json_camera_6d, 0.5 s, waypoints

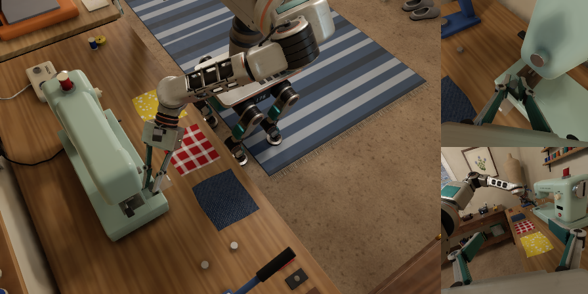R -265 -487 1200, 39 83 -39, -92 37 -14, 144. L -198 105 1000, -27 93 24, -93 -32 19, 19. Camera 1014, 2 -54 -84
{"right": {"position": [-0.265, -0.487, 1.200], "rotation": [-0.026, -0.417, -0.909, -0.920, 0.366, -0.141], "gripper": 0.144}, "left": {"position": [-0.198, 0.105, 1.000], "rotation": [-0.253, 0.173, -0.952, -0.929, -0.317, 0.190], "gripper": 0.019}}

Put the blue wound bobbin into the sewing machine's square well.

{"right": {"position": [-0.265, -0.487, 1.200], "rotation": [-0.026, -0.417, -0.908, -0.920, 0.366, -0.142], "gripper": 0.144}, "left": {"position": [-0.211, 0.103, 1.008], "rotation": [-0.253, 0.173, -0.952, -0.928, -0.322, 0.189], "gripper": 0.012}}
